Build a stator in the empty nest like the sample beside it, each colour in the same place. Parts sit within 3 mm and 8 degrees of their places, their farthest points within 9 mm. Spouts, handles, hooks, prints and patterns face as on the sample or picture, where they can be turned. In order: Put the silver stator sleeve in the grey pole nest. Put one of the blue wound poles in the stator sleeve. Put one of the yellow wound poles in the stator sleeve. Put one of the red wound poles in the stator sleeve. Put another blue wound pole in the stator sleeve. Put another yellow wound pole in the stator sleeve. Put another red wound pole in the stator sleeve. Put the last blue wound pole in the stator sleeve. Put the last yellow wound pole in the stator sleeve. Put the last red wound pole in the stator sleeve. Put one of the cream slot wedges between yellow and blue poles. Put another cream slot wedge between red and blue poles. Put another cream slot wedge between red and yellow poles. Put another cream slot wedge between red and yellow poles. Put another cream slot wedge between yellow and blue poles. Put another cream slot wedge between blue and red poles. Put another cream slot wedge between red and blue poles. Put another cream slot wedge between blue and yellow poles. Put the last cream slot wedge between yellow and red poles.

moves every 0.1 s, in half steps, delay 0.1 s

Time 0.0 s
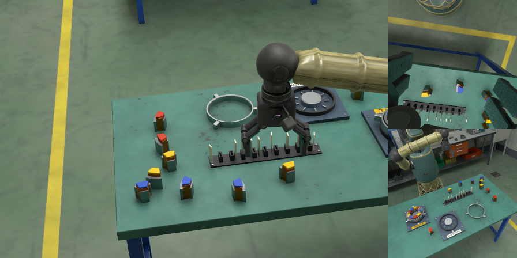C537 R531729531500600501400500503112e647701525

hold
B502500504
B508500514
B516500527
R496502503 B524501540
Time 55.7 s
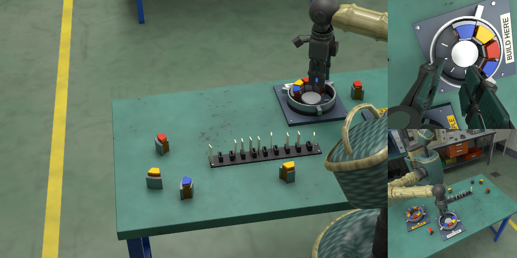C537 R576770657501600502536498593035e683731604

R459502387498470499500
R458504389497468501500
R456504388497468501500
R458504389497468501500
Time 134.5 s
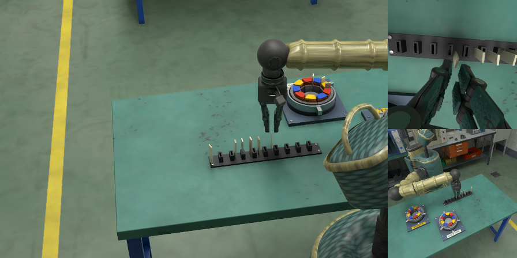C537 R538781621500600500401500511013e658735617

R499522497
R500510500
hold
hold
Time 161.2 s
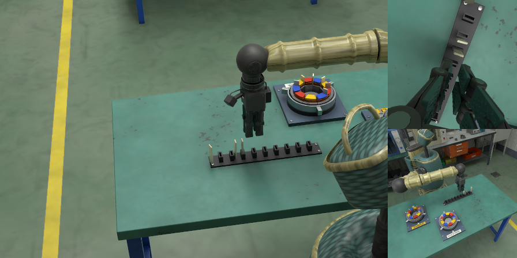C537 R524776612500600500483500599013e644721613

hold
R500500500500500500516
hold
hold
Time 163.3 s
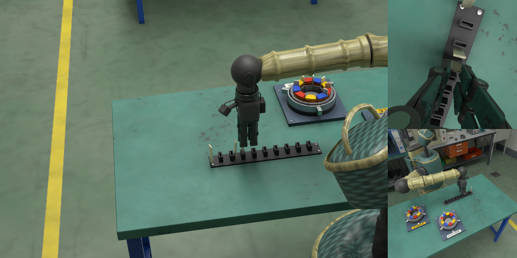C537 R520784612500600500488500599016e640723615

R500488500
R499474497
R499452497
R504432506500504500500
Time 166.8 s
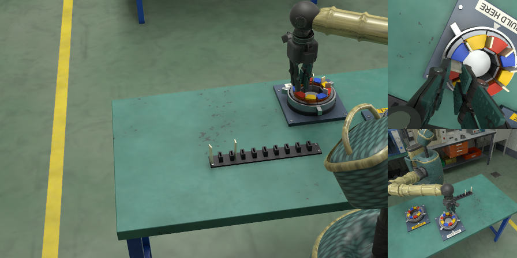C537 R565775666499600503595500530016e671726607

R500530500
R499526497
R499524497
R498522499
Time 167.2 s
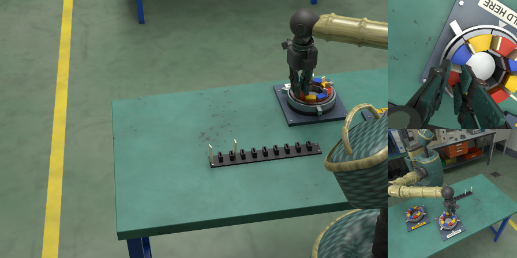C537 R565780666499600503596500530016e672727608

R498524499
R498532499
R500538500
R499540502
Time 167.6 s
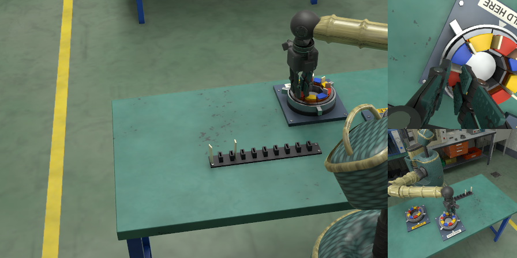C537 R565780666498600505596500529016e673728608

R499524502e497514507
R499508502
R497504501
R498504499
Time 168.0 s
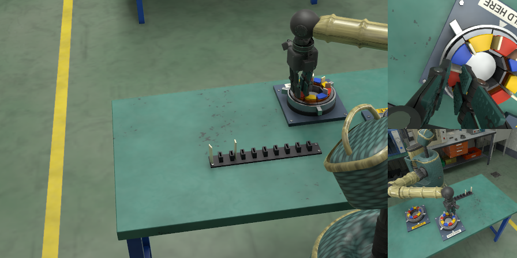C537 R565780666499600502596500530016e672728608

hold
hold
R498502499500500500511
R498496499
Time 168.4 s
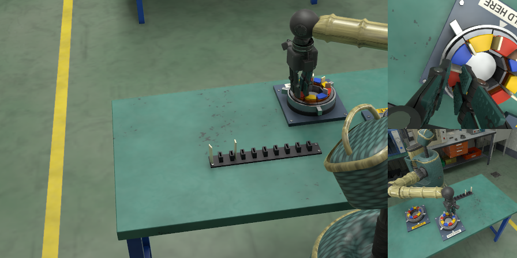C537 R565780666499600503596500530017e672728608

R498484499
R497468496
R493448492
R484434483
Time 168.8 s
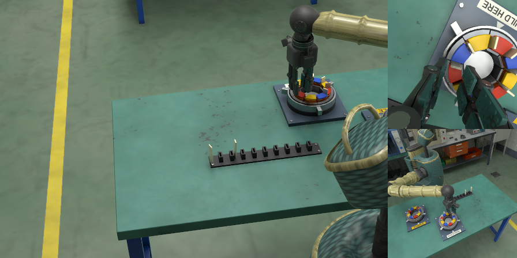C537 R564774665499600503595501530027e671726607

R459450452500502500500
R432478419498504499500
R419498406499504497500
R418504403498504499500e456474503
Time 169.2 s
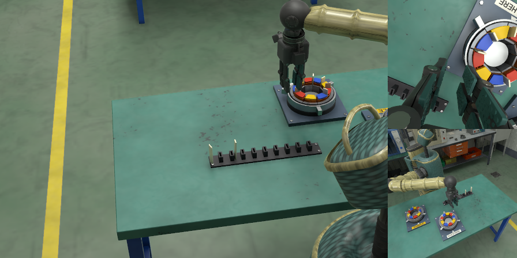C537 R550767648500600502596500527027e664718606

R420506404498506499500e454476504
R420508404498506499500
R418510403498506499500
R418512403
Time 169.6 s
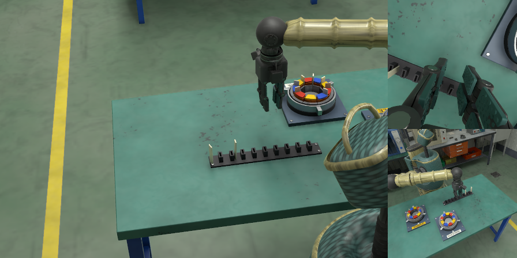C537 R534769629501600502597499523027e652711606

R421516407497504501500
R422518407497506501500e434478499
R430520415497506501500
R441522429
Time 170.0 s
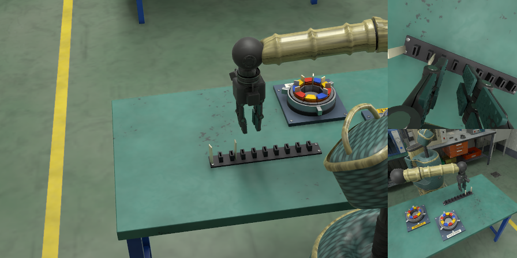C537 R516773607501600501598499519027e637706605

R461522452499502502500
R479518474
R491510491
R496504498
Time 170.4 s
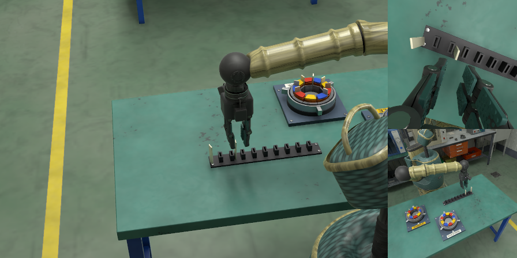C537 R512776602500600501598500519027e631704604

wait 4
R500500500
R502500501
hold
hold
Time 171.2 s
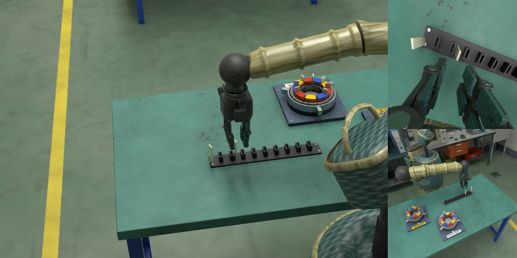C537 R512776602500600500598500519027e632704605

hold
R498500499500500500486
hold
hold
hold
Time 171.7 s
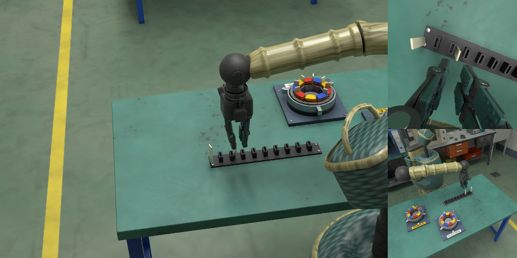C537 R512776602500600500598500519013e632704605

R500500500
R499504506500502500500
R498508513500504500500
R497522516500504500500
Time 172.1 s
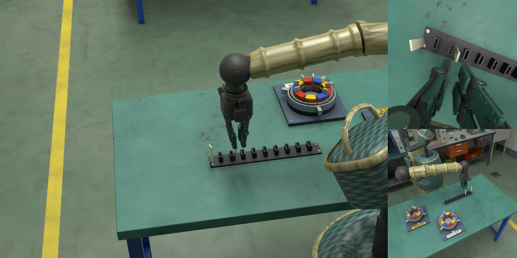C537 R512778604500600500599500517013e631705605

R498532514500504500500
R498530508
R499522502
hold
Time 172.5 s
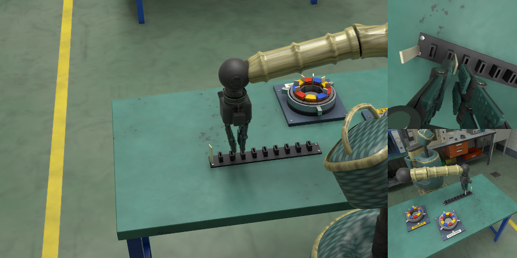C537 R512784606500600500599500516013e630707607

hold
hold
R501500498500500500487
hold
hold
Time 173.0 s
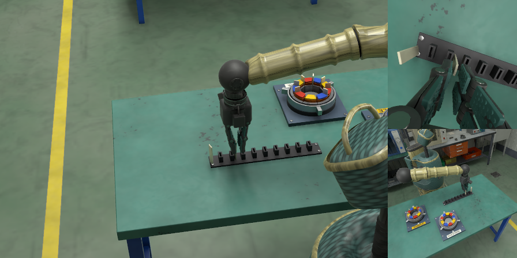C537 R512784606500600500599500516003e630707607

hold
R498498499
R498486499
R500468500
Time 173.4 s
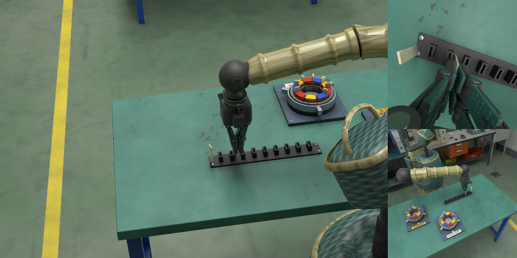C537 R512784606500600500599500516002e630707606

R502438501
R508418506
R541428531e545496490
R578452559e576516499
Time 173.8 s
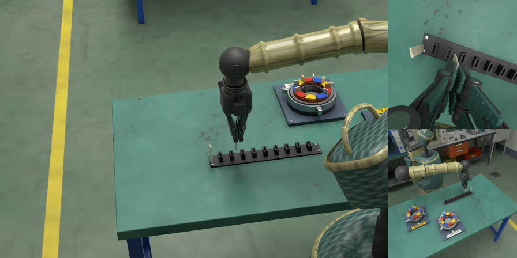C537 R515768609500600501599500516002e636703603

R599472576500502500500e590526501
R602482575
R600490574501502498500
R601494577
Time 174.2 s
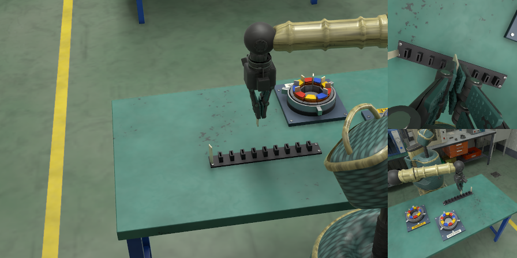C537 R537763626499600500599501515002e656710604

R602496578
R602498578501502498500
R601500577e569542495
R599504576501502498500e562544496
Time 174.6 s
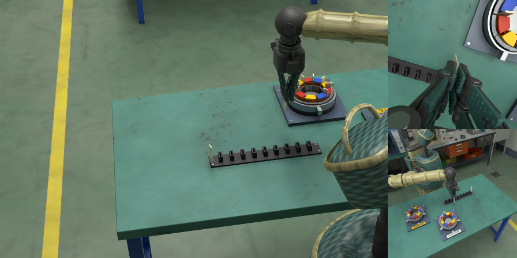C537 R557763641499600500599501513002e672718602

R592508568
R578508559
R554510541
R529512523
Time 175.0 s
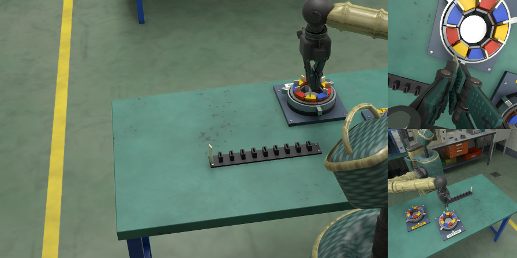C537 R577764656499600500599501513002e682725601

R511508510
hold
hold
hold
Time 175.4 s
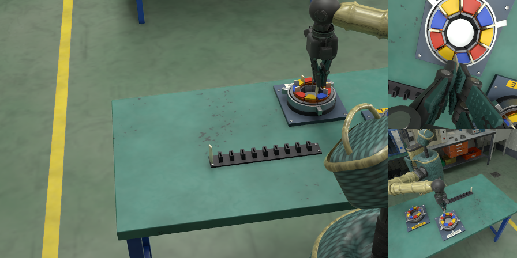C537 R578766658500600500599500513002e683726601

hold
hold
R497498496
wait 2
R500500500
hold
R498504499
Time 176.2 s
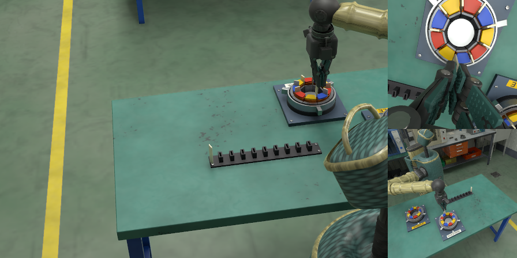C537 R578766657500600500599500513002e683726601

R499510497
R499518497
R501524498500502500500
R500530500
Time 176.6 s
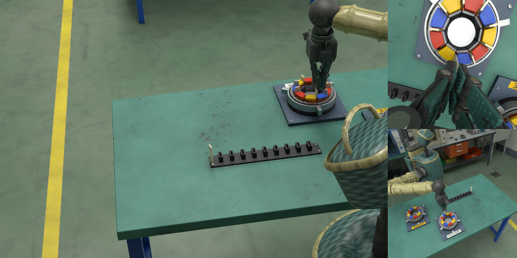C537 R578769657500600500599500512002e684727601

R498538499
R500542500
R500540500
R500534500
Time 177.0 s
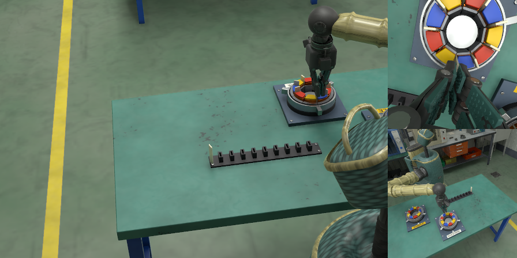C537 R578777657500600501599500512002e684729602

R500530500
R498528499
R498526499
R500524500
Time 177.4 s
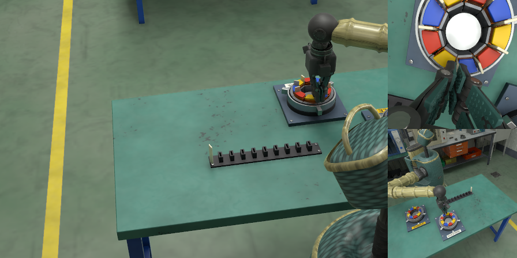C537 R578780657500600501599500512002e685731602

R500528500
R500534500
R500540500
R501532503
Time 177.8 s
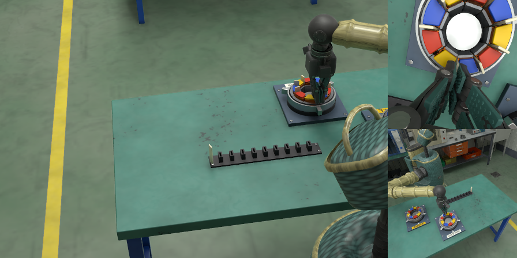C537 R578780657500600503599500512002e685731602

R501514503
R501506503
R502504501
hold
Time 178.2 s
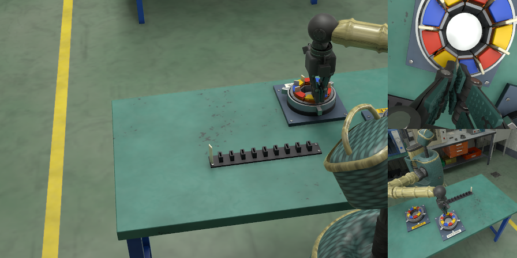C537 R578780657500600500599500512002e685731602

hold
R498502499498500499510e498504504
R498498499500500500507e498506504
R498488499
R499470497
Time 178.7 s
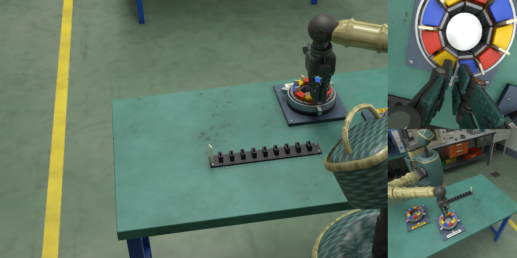C537 R578780657500600500599500512013e685731602

R497446496
R490434493
R458446471500496500500
R424466446501492498500
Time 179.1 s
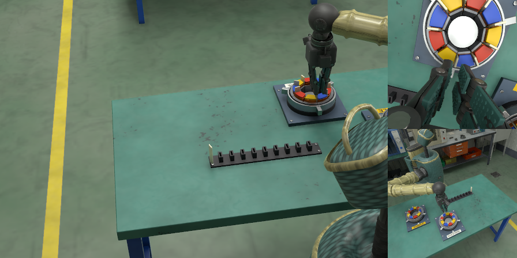C537 R574768654499600500599501513013e682725602

R405484435501490498500
R404496432500488500500e440468514
R406504433499488502500e438474515
R405506435499488502500e434472513
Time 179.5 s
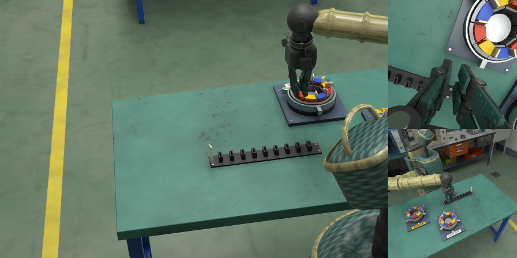C537 R556765641500600501598500521013e668717604

R403506434500488500500e428472512
R402508431498486499500
R404510432499486502500
R405512435499488502500
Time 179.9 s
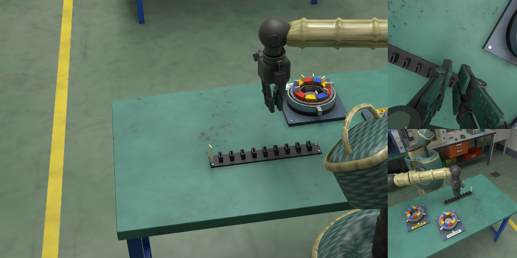C537 R533767625501600501595499531013e651711605

R405512435499488502500
R403514434499486502500
R406516433499486502500e411490506
R409520436499488502500e413494505
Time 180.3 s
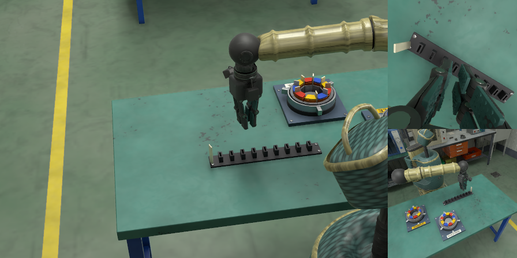C537 R514770611501600501592499540013e632706606

R418522445499490502500e420496501
R433522455499492502500
R457518470499494502500
R476516484499496502500
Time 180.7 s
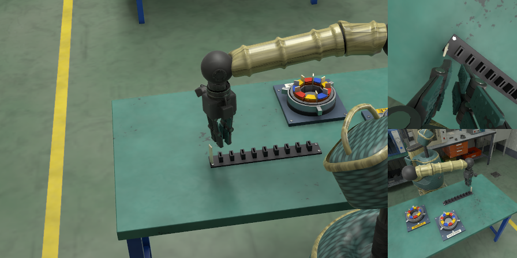C537 R498775600500600500589499546013e617705606

R492510494
hold
R500498500
hold
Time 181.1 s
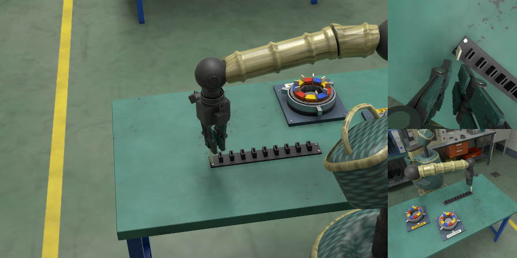C537 R496776598500600500588500547013e616706606

hold
hold
hold
R502500501
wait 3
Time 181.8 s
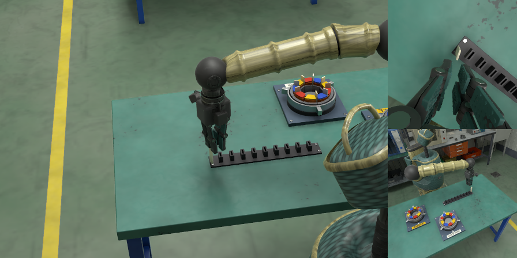C537 R496776599500600500588500547013e616706606

R497504505500502500500
R494508513500504500500
R490522515500506500500
R491532514501506498500
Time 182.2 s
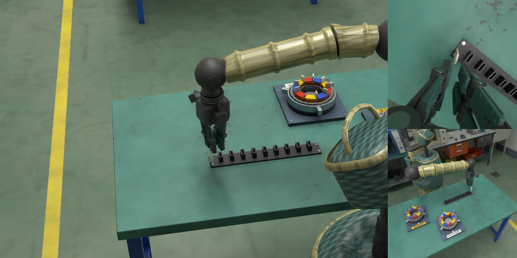C537 R495780601500600500590500544013e615707607

R495532506
R497524501
hold
hold
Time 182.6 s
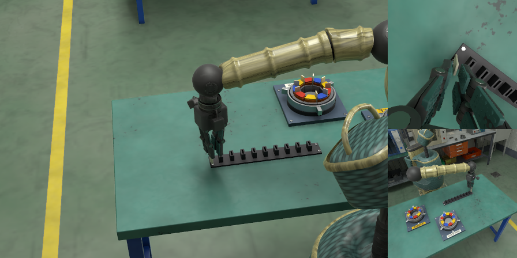C537 R495784602501600500590499544013e613708607

hold
R500500500
R500500500500500500487
hold
hold
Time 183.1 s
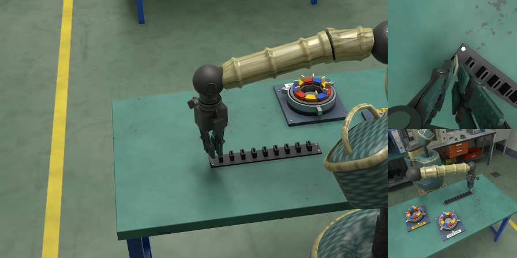C537 R495784602500600500590500544003e613708607

hold
R500498500
R500486500
R501468498
R501440498
